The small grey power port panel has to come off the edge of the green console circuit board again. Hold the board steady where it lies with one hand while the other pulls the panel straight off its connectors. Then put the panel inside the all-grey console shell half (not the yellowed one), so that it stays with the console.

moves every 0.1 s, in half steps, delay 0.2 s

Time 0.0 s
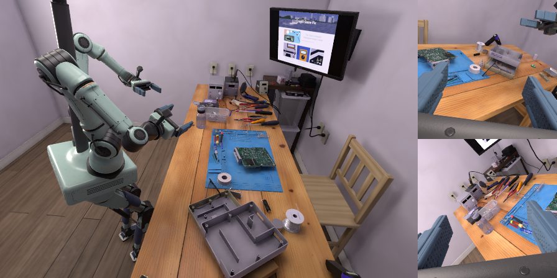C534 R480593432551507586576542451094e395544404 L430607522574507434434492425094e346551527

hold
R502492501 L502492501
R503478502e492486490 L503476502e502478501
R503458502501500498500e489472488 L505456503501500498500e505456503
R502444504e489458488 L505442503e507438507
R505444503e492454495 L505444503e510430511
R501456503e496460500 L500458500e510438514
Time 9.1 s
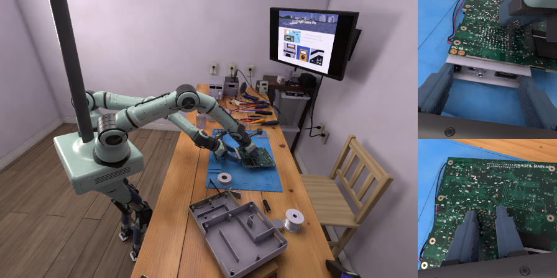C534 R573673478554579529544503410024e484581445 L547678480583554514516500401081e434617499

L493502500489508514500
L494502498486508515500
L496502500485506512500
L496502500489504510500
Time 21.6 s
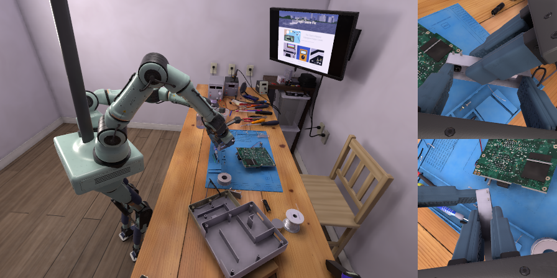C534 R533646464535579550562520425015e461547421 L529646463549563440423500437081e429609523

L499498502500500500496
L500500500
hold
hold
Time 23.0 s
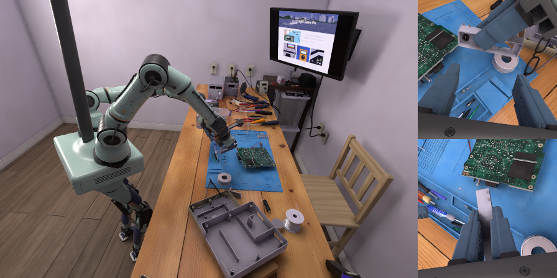C534 R536647457538580547558520421015e461548420 L520642471550563440423500436067e422604537

R505512382493550500500
R505510382493550500500
R502512382492550502500
R504510383492550502500
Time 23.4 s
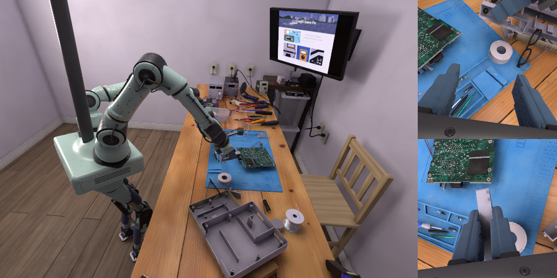C534 R538649440548581534537517409015e458547416 L513639475549563440423500436067e417601543

R502510382493550503500
R502510382494552501500 L500500500
R502510382493552500500
R501510381493552500500
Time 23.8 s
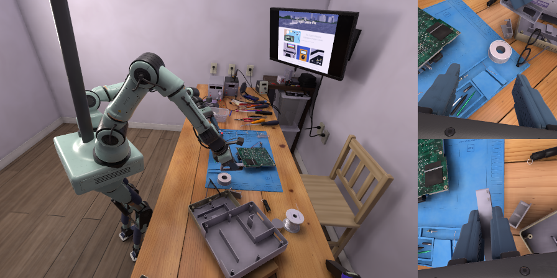C534 R538650423554582517511513402015e457546414 L513639475549563440423500437067e417601543

R501510381492550502500
R501510381492550502500
R500510383492550502500
R500510383492550502500e533518533
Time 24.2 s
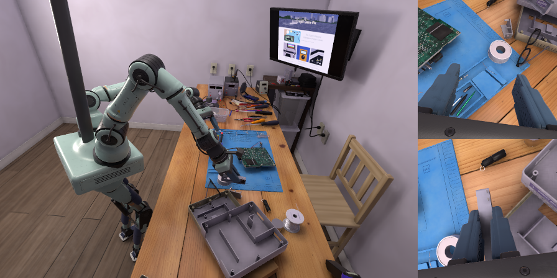C534 R539652405556583500484510402015e457547413 L513639475549563440423500437067e417601543

R500510383492552502500e544524550
R500508383493552500500e551532564
R499506385493552500500e559544571
R499506385493550500500
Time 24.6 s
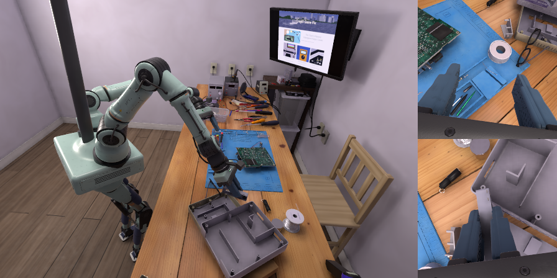C534 R539654387553583482459506409015e462549416 L513638475549563440423500437067e417601543

R499504385491550499500
R498504389490548501500
R497504398490544501500
R498504418493536500500
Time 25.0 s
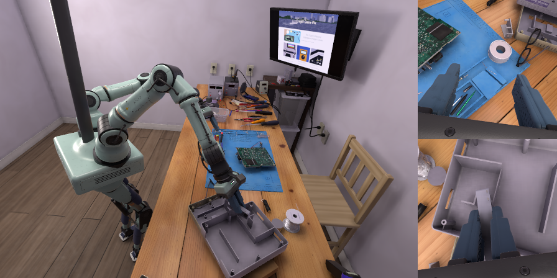C534 R538655369545583466436503423015e471557427 L513639475549563440423500437067e417601543

R499502440496526500500
R498502463497516501500
hold
hold
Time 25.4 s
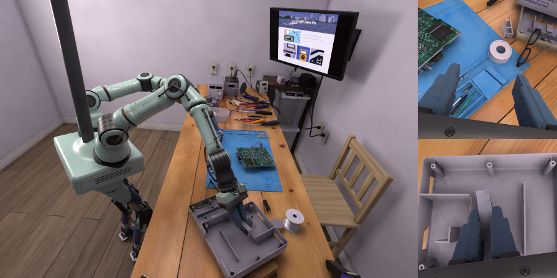C534 R538656355537581454422500438015e480568433 L513639475549563440423500437067e417601543

hold
hold
R500502500
R503512495
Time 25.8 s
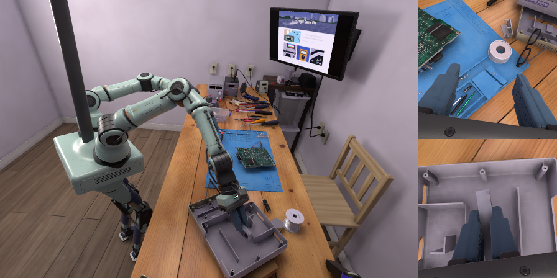C534 R538656353535581453420500441015e481571434 L513639475549563440423500437067e417601543

R507526493
R510548488501502498500
R511564486
R509568489
R504564493
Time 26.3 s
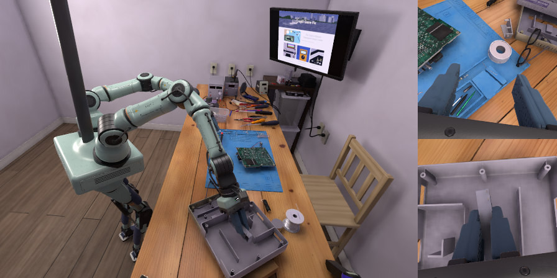C534 R539659352535581452419500441015e482573433 L513639475549563440423500437067e417601543

R503550499
R500536500
R500522500
hold
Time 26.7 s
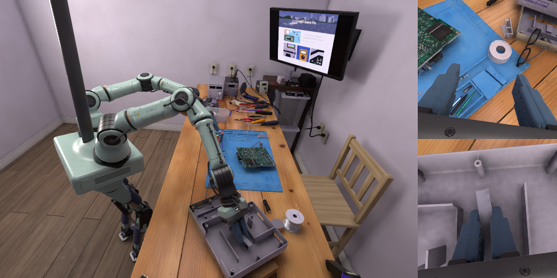C534 R540669351535581453419500441014e485578428 L513639475549563440423500437067e417601543

hold
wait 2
R500500500
hold
hold
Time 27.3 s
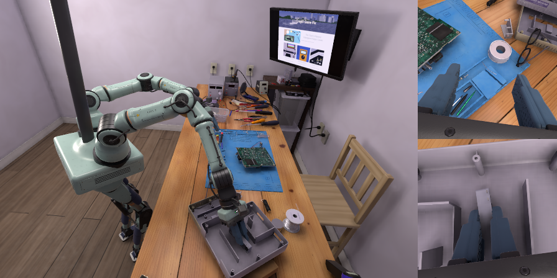C534 R540671350535581453419501441015e485579427 L513639475549563440423500437067e417601544

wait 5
R500500500500500500517
hold
hold
hold
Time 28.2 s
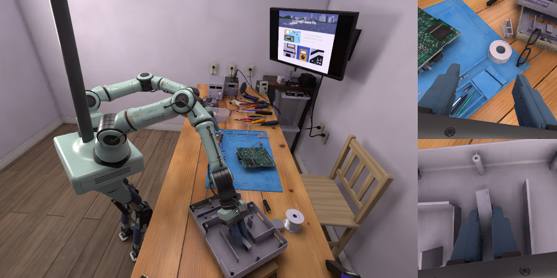C534 R540671350535581453419501441030e485579427 L513639475549563440423500437067e417601543

R500498500
R498488503
R496474507
R491454513
R487434520
R479412529
